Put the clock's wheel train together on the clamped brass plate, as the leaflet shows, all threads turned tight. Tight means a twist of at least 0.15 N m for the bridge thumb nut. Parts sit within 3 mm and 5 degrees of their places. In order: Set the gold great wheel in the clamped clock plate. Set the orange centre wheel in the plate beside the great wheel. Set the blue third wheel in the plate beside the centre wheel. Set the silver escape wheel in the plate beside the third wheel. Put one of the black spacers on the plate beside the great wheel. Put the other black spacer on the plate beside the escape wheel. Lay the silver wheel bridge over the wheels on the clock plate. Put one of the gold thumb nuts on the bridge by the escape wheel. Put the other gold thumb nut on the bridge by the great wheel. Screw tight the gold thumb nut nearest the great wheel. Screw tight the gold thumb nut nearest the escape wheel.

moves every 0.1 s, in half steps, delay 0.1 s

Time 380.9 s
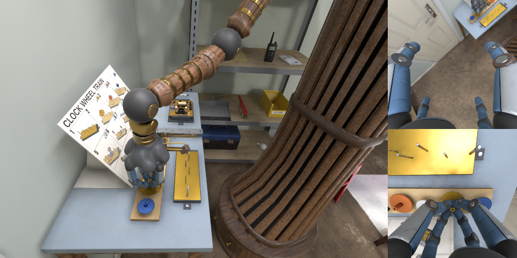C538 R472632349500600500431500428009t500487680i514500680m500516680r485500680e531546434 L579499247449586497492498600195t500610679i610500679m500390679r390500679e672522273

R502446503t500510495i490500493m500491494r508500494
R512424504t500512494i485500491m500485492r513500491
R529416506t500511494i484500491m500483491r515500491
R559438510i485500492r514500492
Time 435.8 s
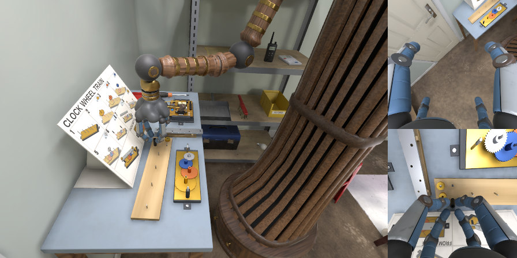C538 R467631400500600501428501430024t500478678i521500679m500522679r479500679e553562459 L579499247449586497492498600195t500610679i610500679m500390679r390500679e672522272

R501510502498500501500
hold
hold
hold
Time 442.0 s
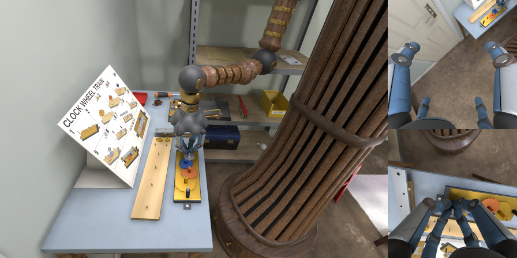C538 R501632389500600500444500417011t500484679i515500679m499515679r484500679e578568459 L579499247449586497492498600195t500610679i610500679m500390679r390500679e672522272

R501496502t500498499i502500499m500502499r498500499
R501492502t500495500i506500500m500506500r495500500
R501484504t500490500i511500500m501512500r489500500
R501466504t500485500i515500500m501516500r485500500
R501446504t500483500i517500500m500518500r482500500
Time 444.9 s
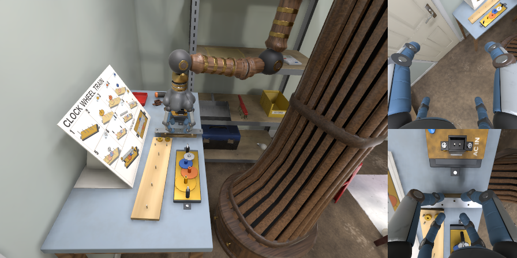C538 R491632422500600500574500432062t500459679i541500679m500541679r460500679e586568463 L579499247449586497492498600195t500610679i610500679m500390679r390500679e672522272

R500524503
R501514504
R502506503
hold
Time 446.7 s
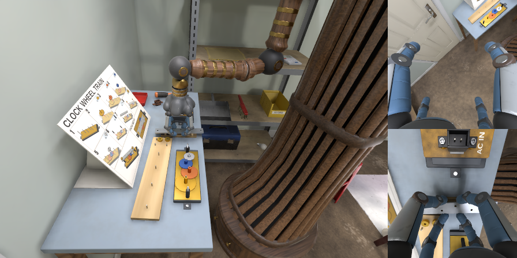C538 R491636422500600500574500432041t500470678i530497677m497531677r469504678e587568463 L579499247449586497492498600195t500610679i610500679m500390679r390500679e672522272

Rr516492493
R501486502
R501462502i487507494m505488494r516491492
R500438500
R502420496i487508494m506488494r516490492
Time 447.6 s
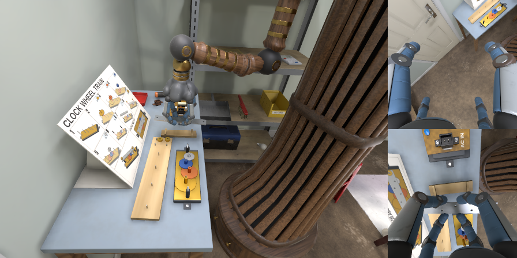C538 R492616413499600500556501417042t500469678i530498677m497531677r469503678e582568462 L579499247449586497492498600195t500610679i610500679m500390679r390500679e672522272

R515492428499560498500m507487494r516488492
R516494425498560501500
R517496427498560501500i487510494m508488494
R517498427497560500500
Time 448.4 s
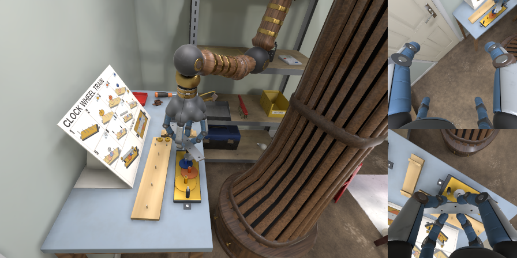C538 R499616379500600501466500406042t500469678i530499677m497531677r469503678e566566456 L579499247449586497492498600195t500610679i610500679m500390679r390500679e672522272

R514510436498558501500
R512514445498552501500
R508518460497538500500t499511495m510487494
R505526477
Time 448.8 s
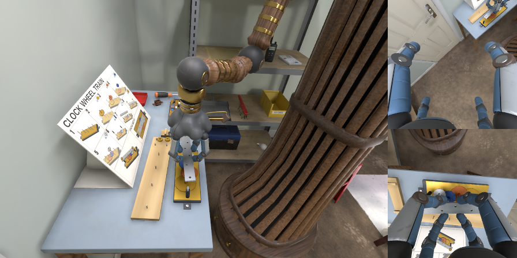C538 R501620366500600501433500426042t500469678i530499677m497531677r469503678e560564451 L579499247449586497492498600195t500610679i610500679m500390679r390500679e672522272

R504522492
R502510499
R501500502t499511495m511487494
hold
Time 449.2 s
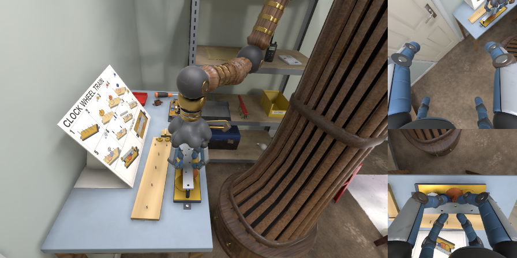C538 R502623364500600500432500427042t500469678i530499678m498531677r469503678e560563450 L579499247449586497492498600195t500610679i610500679m500390679r390500679e672522272

hold
R501498504
R502498506500502500500
R503500505
R503506505
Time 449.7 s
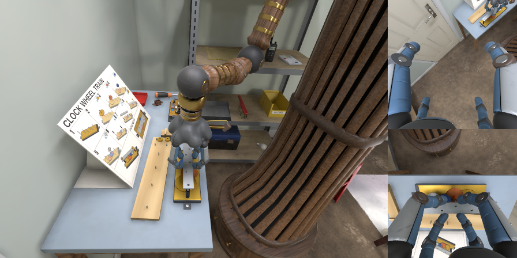C538 R502623365500600500431500427042t500469678i530499678m498531677r469503678e561564450 L579499247449586497492498600195t500610679i610500679m500390679r390500679e672522272

R502510503
R501510502
R501508502
hold
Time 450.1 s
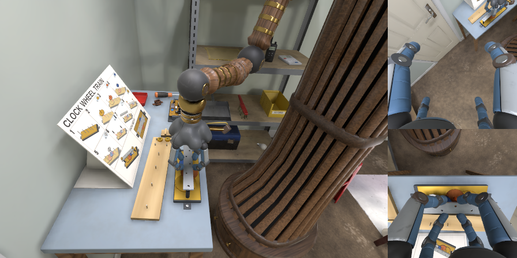C538 R502626365500600500431500427042t500469678i530499678m498531677r469503678e561564451 L579499247449586497492498600195t500610679i610500679m500390679r390500679e672522272

hold
hold
R501500502
R500502503t499511495
R500502503t499511495
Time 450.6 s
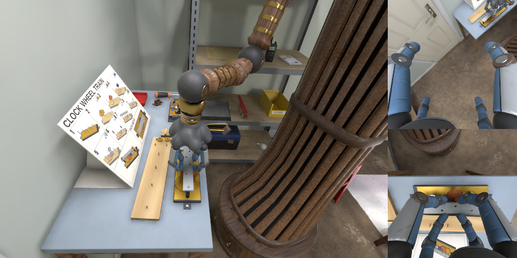C538 R502626365500600500431500427042t500469678i530499678m498531677r469503678e561564451 L579499247449586497492498600195t500610679i610500679m500390679r390500679e672522272

R502506503t499511495
R502508503t499511495
R501508502t499511495
R501508502t499511495
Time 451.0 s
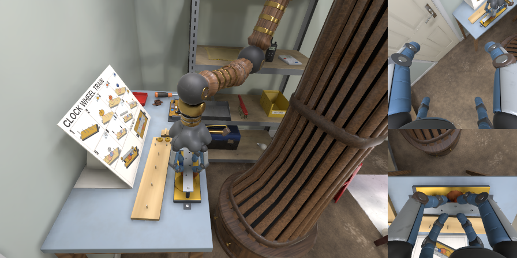C538 R502628365500600500431500427042t500469678i530499678m498531677r469503678e561564451 L579499247449586497492498600195t500610679i610500679m500390679r390500679e672522272

R501506502t499511495
Rt499511495
Rt498511495
Rt498511495
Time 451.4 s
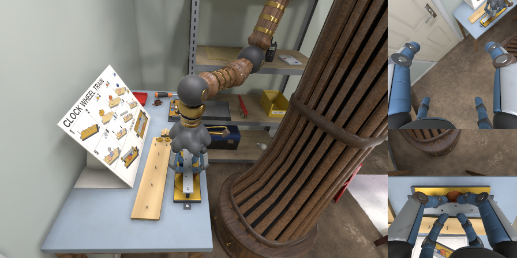C538 R502629365500600500431500427042t500469678i530499678m498531677r469503678e561564451 L579499247449586497492498600195t500610679i610500679m500390679r390500679e672522272

Rt498511495
Rt498511495
Rt498511495
Rt498511495
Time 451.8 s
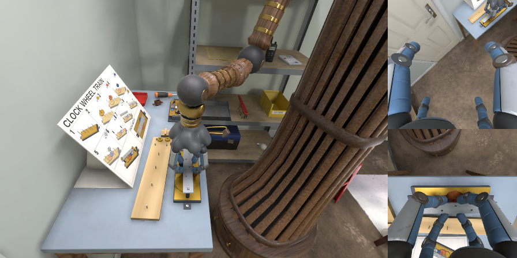C538 R502629365500600500431500427042t500469678i530499678m498531677r469503678e561564451 L579499247449586497492498600195t500610679i610500679m500390679r390500679e672522272

Rt498511495
Rt498511495
Rt498511495
Rt498511495
Rt498511495
Rt498511495
Rt498511495
Rt498511495
Rt498511495
Rt498511495
Rt498511495
Rt498511495
Rt498511495
Rt498511495
Rt498511495
Rt498511495
Rt498511495
Rt498511495
Rt498511495
Rt498511495
Rt498511495
Rt498511495
Rt498511495
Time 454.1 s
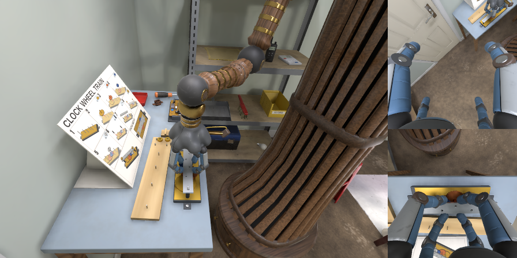C538 R502629365500600500431500427042t500469678i530499678m498531677r469503678e561564451 L579499247449586497492498600195t500610679i610500679m500390679r390500679e672522272

Rt498511495
Rt498511495
Rt498511495
Rt498511495
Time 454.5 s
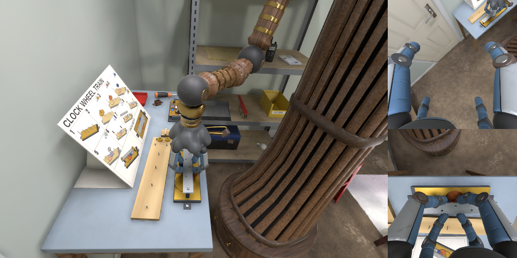C538 R502629365500600500431500427042t500469678i530499678m498531677r469503678e561564451 L579499247449586497492498600195t500610679i610500679m500390679r390500679e672522272

Rt498511495
Rt498511495
Rt498511495
Rt498511495
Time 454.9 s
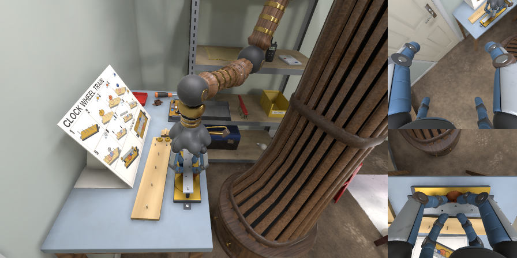C538 R502629365500600500431500427042t500469678i530499678m498531677r469503678e561564451 L579499247449586497492498600195t500610679i610500679m500390679r390500679e672522272

Rt498511495
Rt498511495
Rt498511495
Rt498511495
Rt498511495
Rt499507497i492504496m504492497r510493496
Rt500501500i499501500m501499500r502499500
Rt500499500i501500500m500501500r499500500
Rt500498500i502501500m501502500r499499500
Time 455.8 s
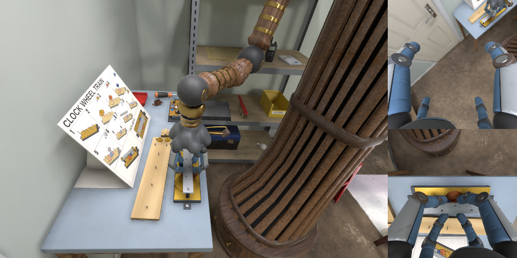C538 R502629365500600500431500427044t500469678i531498678m497532677r468504678e561564451 L579499247449586497492498600195t500610679i610500679m500390679r390500679e672522272

R501500504i502501500m501502500r498499500
R501498504t500498500i503501500m501502500r498499500
R502496503t500493500i508501501m502507501r493498500
R501490502t500492500i508501501m502508501r492497500
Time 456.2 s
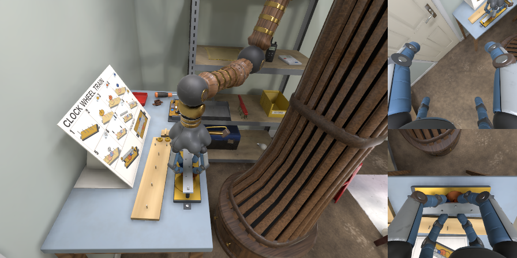C538 R502629365500600500432500427049t500466678i534499678m497535677r465503678e562564451 L579499247449586497492498600195t500610679i610500679m500390679r390500679e672522272

R501482502m502506501r495497500
R501466502t500498500i502501500m501501500
R501452502m501500500
R500448503
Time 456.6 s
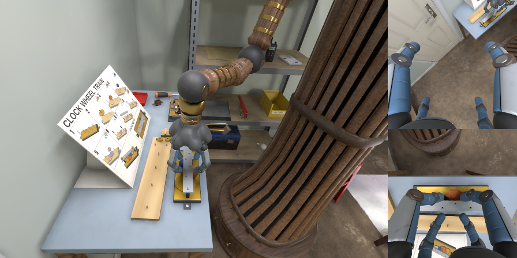C538 R502623365500600500432500427062t500459678i540500679m499541678r459500678e561564451 L579499247449586497492498600195t500610679i610500679m500390679r390500679e672522272

R502458503
R502478503
Ri501500500
hold
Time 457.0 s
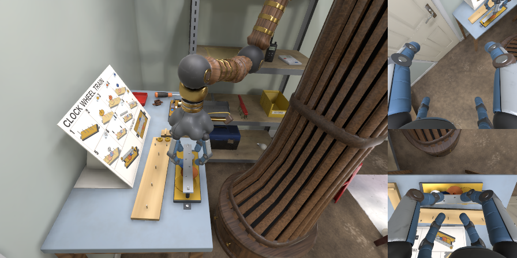C538 R502616365500600500432500427062t500459679i540500679m500541678r459500678e560563450 L579499247449586497492498600195t500610679i610500679m500390679r390500679e672522272

hold
Rt500499501i503500501m500502501r497500501
Rt500485505i521500505m500515505r477500506
Rt500461506i555500504m500538506r441500503
Rt500445501i584500488m500551501r413500486
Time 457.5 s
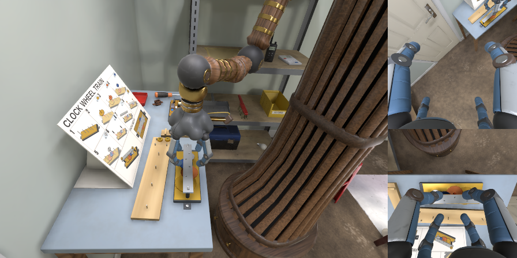C538 R502616365500600500432500427097t500441684i564500684m500557684r434500685e560563450 L579499247449586497492498600195t500610679i610500679m500390679r390500679e672522272

Rt500450495i572500481m500552495r431500481
Rt500471494r462500483
Rt500488497i516500490r484500489
Rt500496499i514500489r487500491
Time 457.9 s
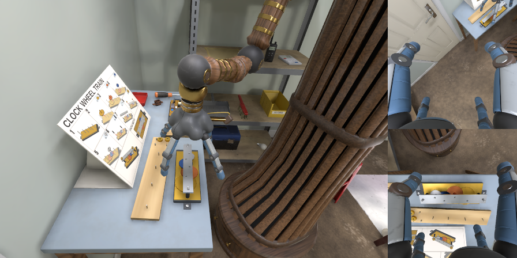C538 R502616365500600500432500427195t500391679i635500666m500608679r365500666e560563450 L579499247449586497492498600195t500610679i610500679m500390679r390500679e672522272

hold
R500498503500502500500t500510500m500496500r493500494
R497496510497508502500t500513500m500490500r498500498
R494494516495514503500t500511500m500488500r498500498
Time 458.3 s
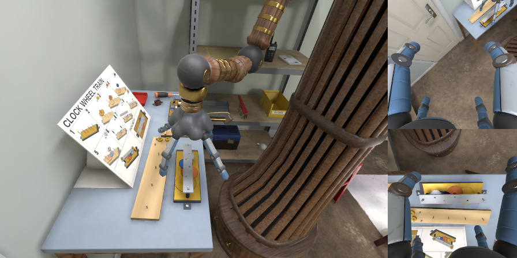C538 R501616365499600499430499429185t500399680i646500658m500604679r357500660e561564451 L579499247449586497492498600195t500610679i610500679m500390679r390500679e672522272

R493494522493520505500t500507499m500489499
R490494524492522506500t500505500m500489500
R490494524492524506500t500505500m500488500
R490494524492524506500t500506500m500488500
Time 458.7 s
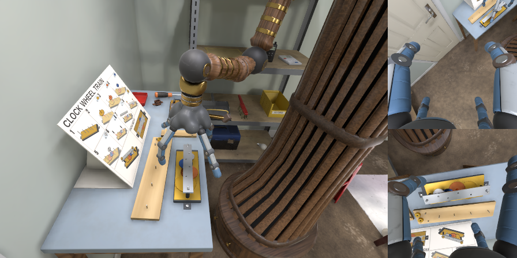C538 R499615370495600494419493442161t500408679i646500658m500589679r357500660e567566454 L579499247449586497492498600195t500610679i610500679m500390679r390500679e672522272

R491496526492524506500t500507500m500488500
R491496526492524506500t500507500m500488500
R490496524492524506500t500508500m500488500
R489496525492524506500t500508500m500488500
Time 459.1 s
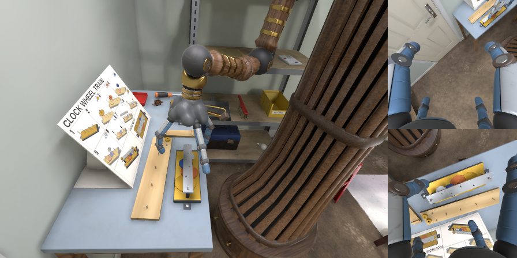C538 R497614375489599489410486459137t500417679i646500658m500574679r357500660e574567457 L579499247449586498492498600195t500610679i610500679m500390679r390500679e672522272

R488496528493524505500t500508500m500488500
R488498531494524502500t500508500m500488500
R484498536496524501500t500508500m500488500
R482500537497524500500t500509500m500488500
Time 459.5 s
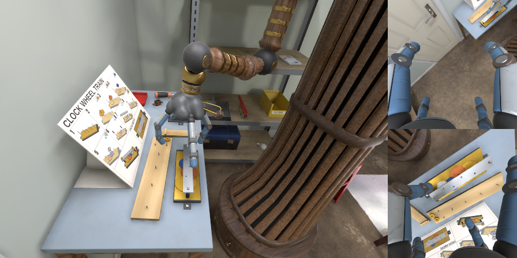C538 R493614381485598487404483478112t500427679i646500658m500559679r357500660e579568459 L579499247449586497492498600195t500610679i610500679m500390679r390500679e672522272

R482502537499526498500t500511500m500488500
R482506537498526497500t500512500m500488497
R484510536498526497500t500512500m500488492
R484512536497526500500t500513500m500489490
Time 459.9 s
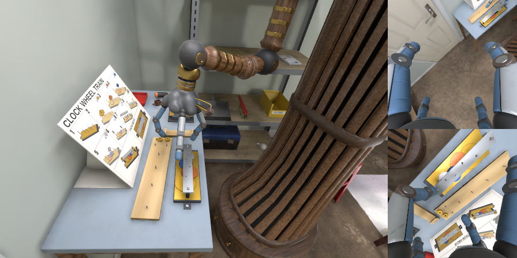C538 R489615389485598488401485498082t500442679i646500658m500544675r357500660e580568460 L579499247449586497492498600195t500610679i610500679m500390679r390500679e672522272

R485514535497524500500t500513499m500489488
R486514532498524497500t500513493m500489491
R486514529501526494500t500513488m500489495
R487514526503524493500t500511487m500498498
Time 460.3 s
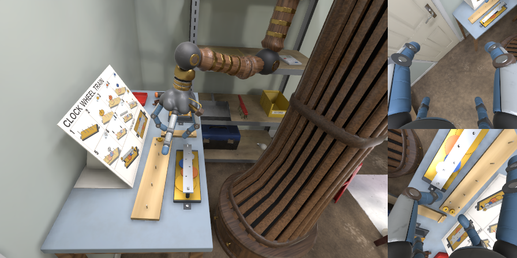C538 R486619396485598490402487518050t500460672i646500658m500530663r357500660e581568461 L579499247449586497492498600195t500610679i610500679m500390679r390500679e672522272

R487512524504524492500t500512491m500496500
R489512525503524490500t500509495m500498500
R487512524503524490500t500506498m500497500
R489514523503522490500t500501501
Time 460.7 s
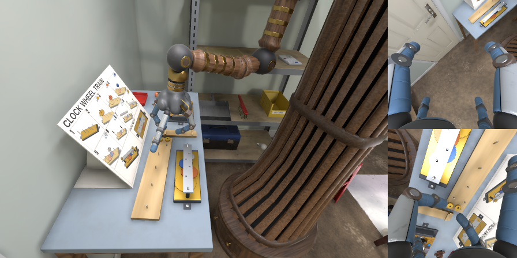C538 R483622401491599495407493536034t500472663i646500658m500526663r357500660e576568460 L579499247449586497492498600195t500610679i610500679m500390679r390500679e672522272

R490514524504522492500t500495502i498500502m500495497r499500499
R489514525504524492500t500495500i500500499m500499500r497500497
R489512523504522492500t500503499i500500499m500501501r497500497
R491510519503518493500t500506498i500500499m500499500r497500497
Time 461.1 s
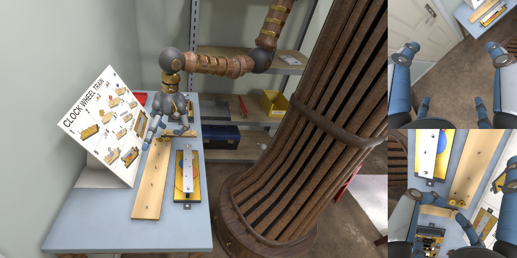C538 R480625406497600499414498551036t500469664i645500658m500524662r358500661e571567460 L579499247449586497492498600195t500610679i610500679m500390679r390500679e672522272

R493508515501514494500t500502499i501500499m500501500
R497504510500508497500t500502500m500501500r495500496
R499502506502504499500i500500501
Ri501500500r496500496
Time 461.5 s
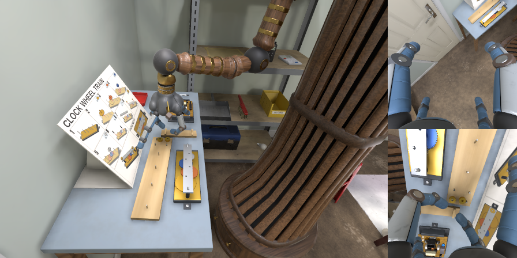C538 R479627408500600500418500558032t500474663i646500657m500525663r355500658e569567460 L579499247449586497492498600195t500610679i610500679m500390679r390500679e672522272

Rr499500499
hold
R501502502
R501512502
